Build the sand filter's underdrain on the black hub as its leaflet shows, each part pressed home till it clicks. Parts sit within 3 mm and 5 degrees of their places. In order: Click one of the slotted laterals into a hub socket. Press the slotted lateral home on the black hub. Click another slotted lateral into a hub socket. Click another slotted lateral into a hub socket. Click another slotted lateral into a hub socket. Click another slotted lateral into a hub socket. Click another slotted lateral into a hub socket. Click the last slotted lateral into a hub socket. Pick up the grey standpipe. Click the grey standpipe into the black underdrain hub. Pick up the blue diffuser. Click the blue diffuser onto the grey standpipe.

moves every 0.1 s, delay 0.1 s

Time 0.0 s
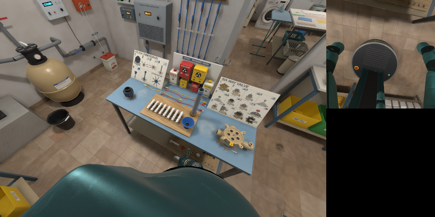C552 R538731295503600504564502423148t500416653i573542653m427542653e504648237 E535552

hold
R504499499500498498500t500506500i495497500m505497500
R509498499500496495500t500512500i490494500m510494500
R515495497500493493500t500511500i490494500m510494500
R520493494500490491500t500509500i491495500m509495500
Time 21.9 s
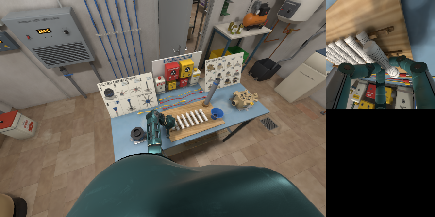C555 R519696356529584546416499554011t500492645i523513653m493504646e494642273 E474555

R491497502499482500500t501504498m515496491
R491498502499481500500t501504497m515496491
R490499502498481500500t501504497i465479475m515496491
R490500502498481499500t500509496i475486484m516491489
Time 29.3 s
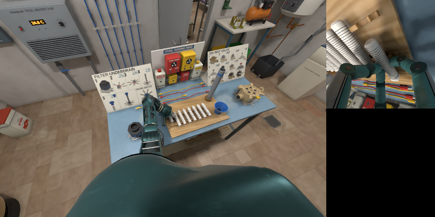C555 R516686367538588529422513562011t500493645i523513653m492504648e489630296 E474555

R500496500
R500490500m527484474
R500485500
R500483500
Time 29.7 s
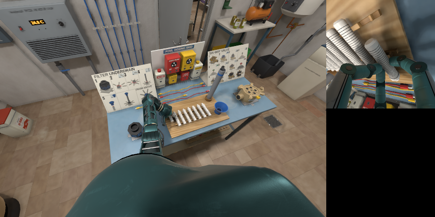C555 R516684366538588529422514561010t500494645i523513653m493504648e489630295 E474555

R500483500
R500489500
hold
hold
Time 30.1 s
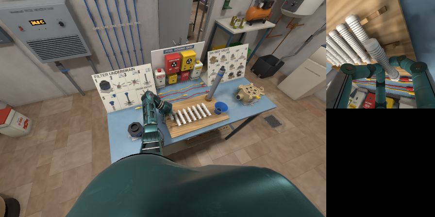C555 R516678366538588529422513561010t500494645i523513653m493504648e490630295 E474555

R498495501500496500500
R496490501501492501500
R495492501502487502500
R494497501502483502500
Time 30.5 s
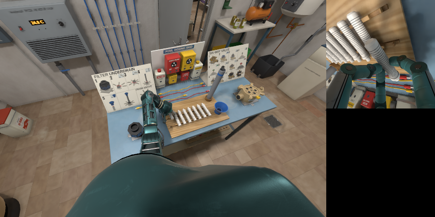C555 R516676367536588531419513557010t500494645i523513653m493504648e490631293 E474555

R493499501502481501500
R492499501502481500500
R492499499502481499500
R492499499502481499500
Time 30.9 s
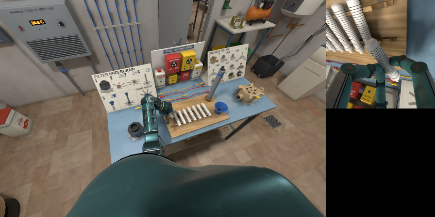C555 R512675368524587543406510532010t500494645i523513653m493504648e491638283 E474555

R492499498501482499500
R492498497501482499500
R492498497501481499500
R492498497501481498500
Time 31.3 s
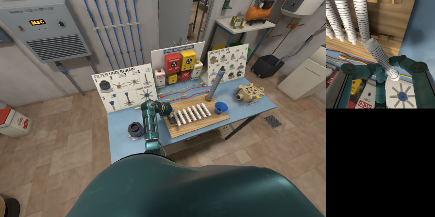C555 R509674367514586548401511509010t500494645i523513653m493504648e492641277 E474555

R491498497501481498500
R490499497500481499500
R491499498500481499500
R491500498499482500500
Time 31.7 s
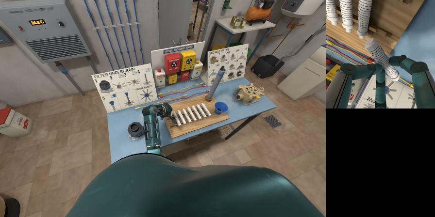C555 R504674366502586551403513481010t500494645i523513653m493504648e493644270 E474555

R490499499499482500500
R489500499499481501500
R489500498498481502500
R488499498498481502500
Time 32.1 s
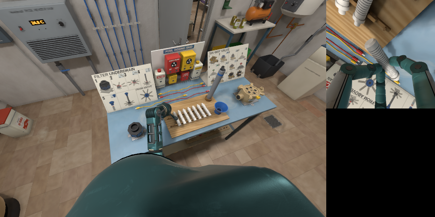C555 R499674365486587547413512452010t500494645i523513653m493504648e495645266 E474555

R488497498499481501500
R487497498499481501500
R487497497499481502500
R488498497499482502500
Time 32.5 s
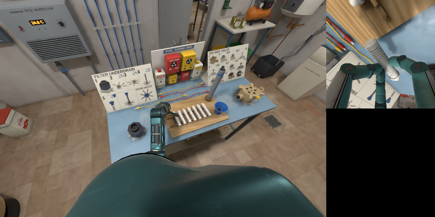C555 R494673364475588541427510433010t500494645i523513653m493504648e496645266 E474555

R489500497499482501500
R489503498498481501500
R489506499497481501500
R490509499497482501500
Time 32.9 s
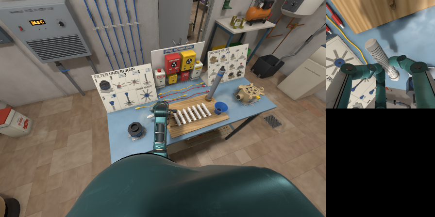C555 R489673363463588531447507415010t500494645i523513653m493504648e498644268 E474555

R491510498498483501500
R491510497498484502500
R488509493498488501500
R487506490499492501500
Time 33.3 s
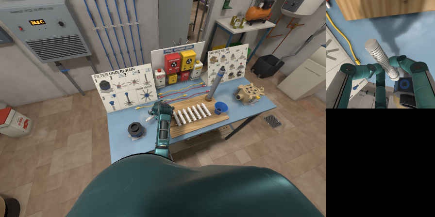C555 R485677362456588517470503405010t500494645i523513653m493504648e499643271 E474555

R490503491
R494501495
R497500497
R498500498
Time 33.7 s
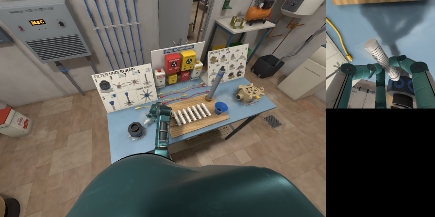C555 R480679358454588513477502403010t500494645i523513653m493504648e498644269 E474555

R498500499
hold
hold
hold
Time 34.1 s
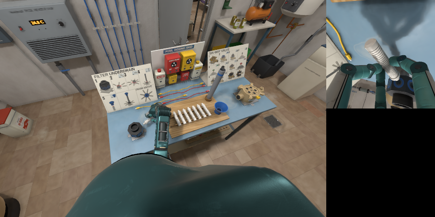C555 R480679358454588513477502403010t500494645i523513653m493504648e498644269 E474555

R496499495499501501500
R493499492499503501500
R494499492
R496500495499502500500
R496500496
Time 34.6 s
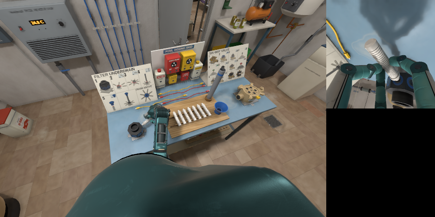C555 R477678355454588514474501403010t500494645i523513653m493504648e497645267 E474555

R494500495
R493500494
R492500493
R492500492
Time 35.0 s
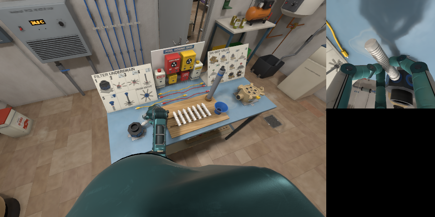C555 R475678353454588513473500404010t500495645i523514653m494504648e497645265 E474555

R492500492
R492501493
R490501491
R489501490m526485475
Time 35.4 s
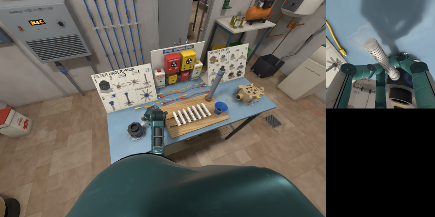C555 R473678351454588514473502404009t500495644i524514653m494504647e495646262 E474555

R488501489499499501500
R488501489
hold
R494502497t500513491i460477467m525486477
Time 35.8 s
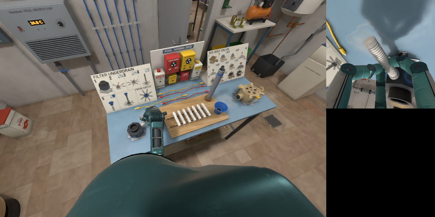C555 R471678350455588514473502404005t500495644i519511652m495503646e495646261 E474555

R498504506t500512492i465480472m522487480
R501503516t500510495i478487483m521488482
R507504513t500513493i478488484m524486480
R507505507t500487508i511506508m493504506
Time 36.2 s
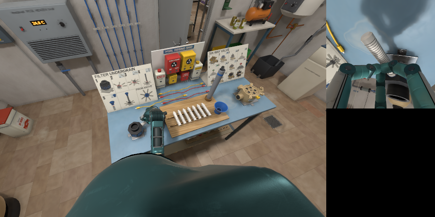C555 R473677352454588514474501404000t500494644i506503644m495503646e496646264 E474555

R506505502t500491508i508504508m495503506
R504506500i507504507m497502504
Rt500501502i507504507m502499501
Rt500504500i506504506m504498500
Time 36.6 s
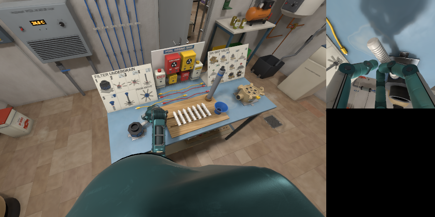C555 R474677353453587514474501404004t500485652i503502646m490506652e496645265 E474555

Rt500505500i506503506m504497500
R500506501t500505500i505503506m505497499
Rt500505500m506497499
R500501502t500506499i504502505
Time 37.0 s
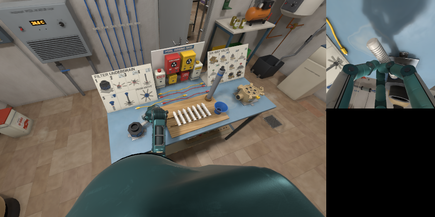C555 R474677353453587514473501404000t500489653i503501648m491505654e496645265 E474555

Rt500507499i503502505
R500503502500500500500i502501504
R500503500t500506497i502501501m508495495
Rt500521488i485492489m525486482
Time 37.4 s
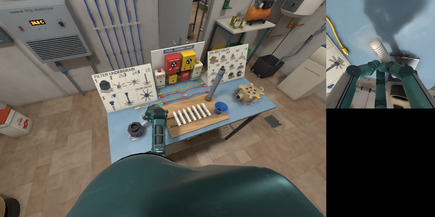C555 R474676353453587514474501404000t500490655i503502650m491505655e497645265 E474555

Rt500530480i475486477m536479469
R504500496t500523484i480488483m529483475
R509497491t500508492i493496493m514492488
R509496490t500498498i505503501m500500497
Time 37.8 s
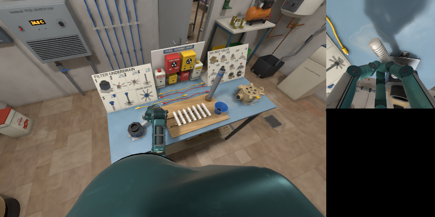C555 R474676353453587514474501404000t500492653i503501649m493504654e497645264 E474555

R505497495t500488500i514508504m489506500
Rt500483500i519511504m485509500
Rt500481501i520511503m482510501
Rt500487500i514508501
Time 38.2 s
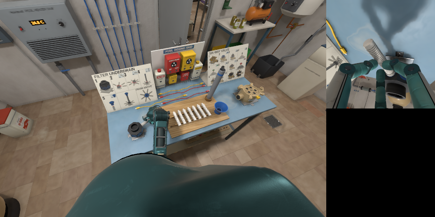C555 R477675350453587514473501404018t500481652i514508652m485508652e497646263 E474555

Ri507504500m493504500
Rt500498500
hold
R499503500
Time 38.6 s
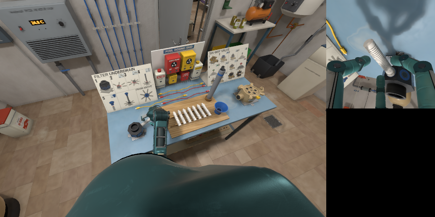C555 R477675350453587514474501404045t500469652i527515652m473515653e497646262 E474555

R496508501t500501500
R494511502m501500500
R494510502
R496508501t500505500i497498501m505497500
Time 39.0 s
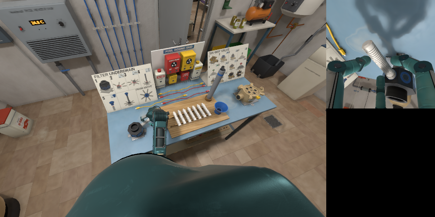C555 R475678350453587514474501404045t500469653i527515652m473516653e497646262 E474555

R498505500t500505500
R499502500t500505500i496498500m505497500
R499501500t500499500i495497500m505497500
Rt500499500i495497500m501500500
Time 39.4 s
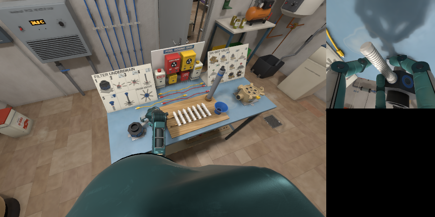C555 R474680351453587514474501404036t500474653i524514653m478513653e496646262 E474555

R500501500i495497500
R499501501i495497500
R499500501i495497500
R499499502t500509497i489494495m512493495
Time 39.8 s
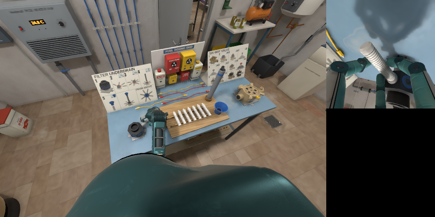C555 R474681351453587514473501404033t500473653i519511653m478513653e496646262 E474555

R498499502t500522490i474485482m527484484
Rt500531482i462478467m538478470
R499499502t500527483i459476463m536480471
R500499501t500519489i459477466m527485480
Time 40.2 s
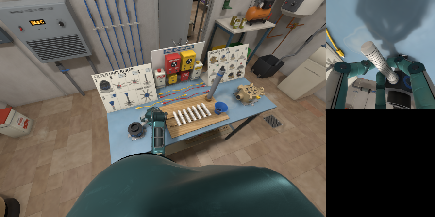C555 R473681351453587514474501404020t500483649i520511653m487508649e496646262 E474555

R501499500500501501500t500518488m528484475
Rm528484476
Rt500515491i460477470m525486480
Rt500518489i457475465m527484476
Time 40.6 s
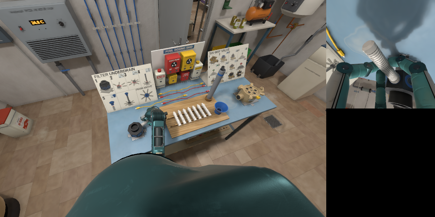C555 R473680352453587513473500404015t500488646i522513653m491505648e496646263 E474555

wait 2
R500500499
R499500497
R496500495t500515490i459476468m525486479
R494500493t500510494i465480476m519489485
R493500492t500512492i461478472m522487482
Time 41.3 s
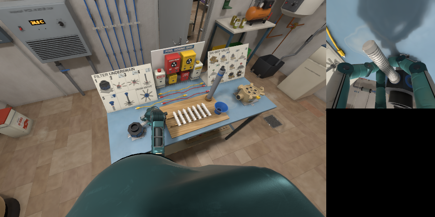C555 R473680351454587514473501404014t500489646i522513653m491505647e496646262 E474555

R492500491t500515490i458476467m525486478
R491500490t500517489i456475465m526485476
R491500490499499501500
Rt500515490
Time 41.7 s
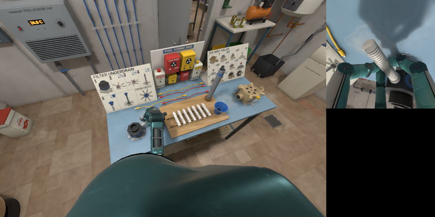C555 R471680350454588515473502404013t500491646i523513653m492504647e495646260 E474555

R495500493
R499500496m525486477
R502500499
R505500501
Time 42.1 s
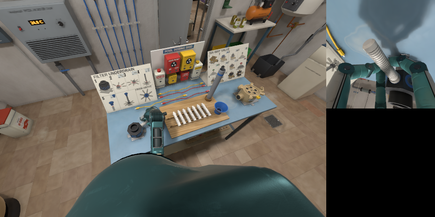C555 R472680351454588514474501404012t500491645i523513653m492504647e495646261 E474555

R505500502
R504500501500501501500
R505500501
hold
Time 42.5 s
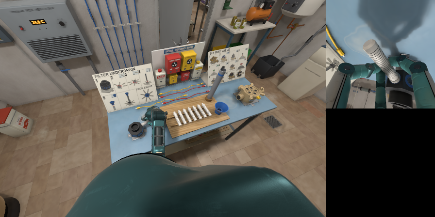C555 R474680352453587513474500403012t500492645i523513653m492504647e497646264 E474555

Rt500513491i457475466
R503500500t500505496i465480476m516491486
R502500498t500490504i485492493m498501500
Rt500480507i501501499m483510505
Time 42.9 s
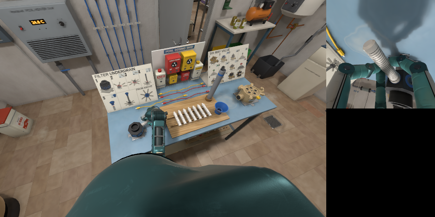C555 R474680352453587513474500404012t500492645i523513653m492504647e497646264 E474555

R503501498t500478507i503502499m480511505
R501501498t500482505i504503499m481511505
Rt500494501m490506502
Rt500501500i501501500m498501500
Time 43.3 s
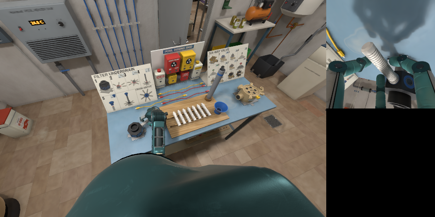C555 R473681351453587514473501404043t500469653i525514652m475515652e496646262 E474555

R499500500m502499500
hold
Rm502499500
R503495498
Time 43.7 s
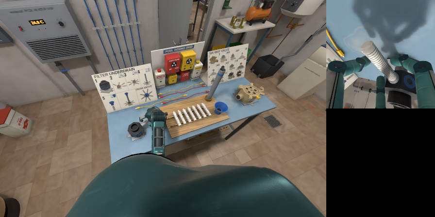C555 R473681351453587514473501404044t500470653i526515652m473516653e496646262 E474555

R508486497
R513481496500504500500
R516483496501510499500
R516489496502515499500
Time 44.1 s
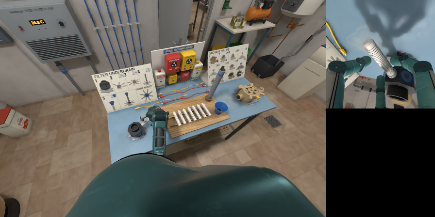C555 R476676350453587515471501404044t500470653i526515652m474515653e497646262 E474555

R514494498502517500500
R513497499502518500500
R513498500503518499500
R513498500503519499500
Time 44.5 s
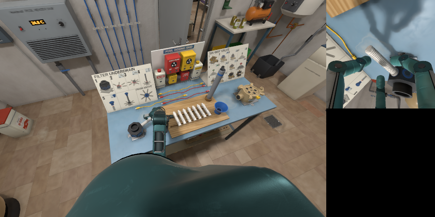C555 R484672350460587530447504416044t500470653i526515652m474515653e497647256 E474555

R514498501503519500500
R514498500503518501500
R515498500502518501500
R516499500501519501500
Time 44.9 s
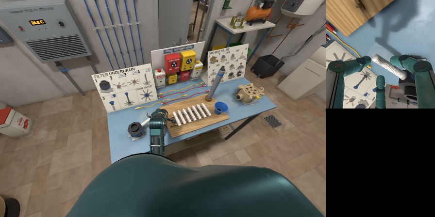C555 R489672350468585542428507431044t500470653i526515652m474515653e496647252 E474555

R516499500500519500500
R517500500500519500500
R517500500500519501500
R518501500500519501500
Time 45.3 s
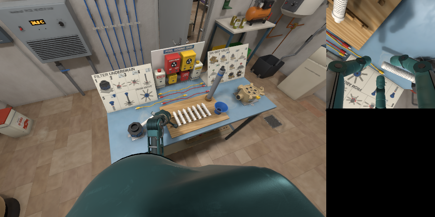C555 R496671350480584550412507453044t500470653i526515652m474515653e496648252 E474555

R518501500501519501500
R518501501501519501500
R518502501501519501500
R517502501500518501500
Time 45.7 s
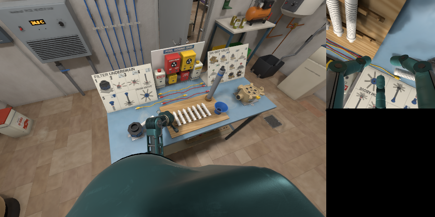C555 R504672351493583555402505479044t500470653i526515652m474515653e496647254 E474555

R517503501500518501500
R516503502500519501500
R515503502500519501500
R513502501499519502500
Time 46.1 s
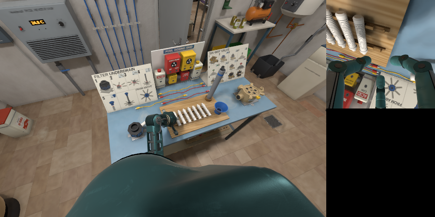C555 R513673351508583555400503509044t500470653i526515652m474515653e495646259 E474555

R513501501499519502500
R513501501499519502500
R512501500499519501500
R511502501500518501500
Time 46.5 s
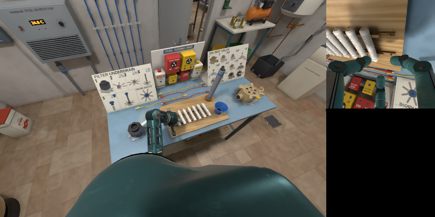C555 R518673351519584551406501533044t500470653i526515652m474515653e495645265 E474555

R510503502500516500500
R510505502499513500500
R509507504499510500500
R507508504500506500500
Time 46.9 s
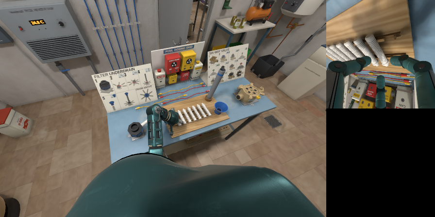C555 R523675352530584546416500554044t500470653i526515652m474515653e495643271 E474555

R503506503
R501503502
hold
R500500500
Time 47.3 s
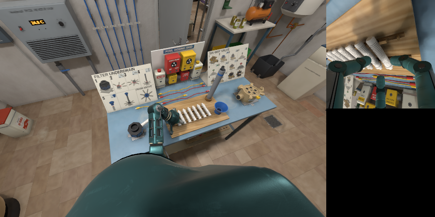C555 R524677353532584544419500559044t500470653i526515652m474515653e495642274 E474555

hold
hold
R504508503500501501500
R508516507
R508518509
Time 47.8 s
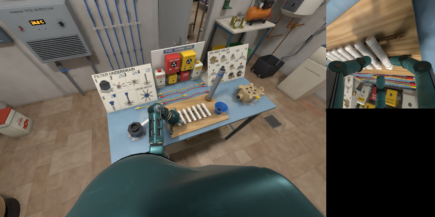C555 R525678354532584544419500559044t500470653i526515652m474515653e495642274 E474555

R506515509
R505512506
R503509504t500503500i498499500m503498500
R502506503t500505500i496498500m505497500
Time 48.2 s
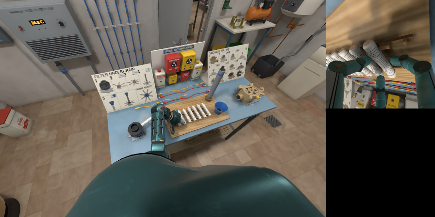C555 R528685357532584544419500559044t500470653i526515652m474515653e496641276 E474555

R501503502t500505500
R501502501t500505500i496498500m505497500
R500501501t500505500i496498500m505497500
R501501501t500505500i496498500m505497500
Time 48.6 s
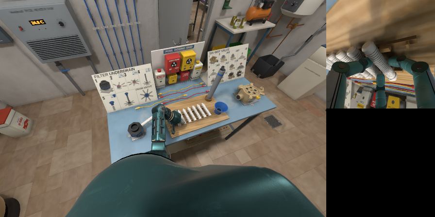C555 R529687358532584544419500559033t500476653i523513652m479512653e496641277 E474555

R501501501t500501500i496498500m505497500
R501501501i501500500m505497500
R502501501t500508497i491495496m509495496
R502501501t500522489i475486485m523486484
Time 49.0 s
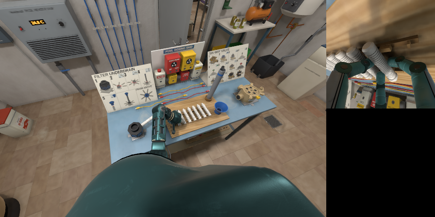C555 R529687358532584544419500559027t500478653i521512653m483510653e497641278 E474555

R502501501t500525487i469482480m529483478
Rt500521488i466481477m527484479
R501501500i462478472m526486479
R501501500t500519487i460477471m526485477
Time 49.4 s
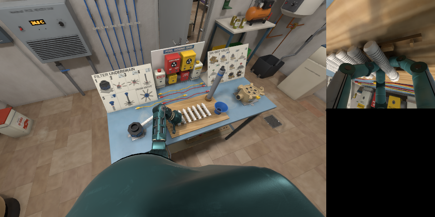C555 R530687359532584544419499559014t500490648i523513652m492505648e497641278 E474555

Rt500520486i457475467m528484474
R501498500
R501494500
R500489500
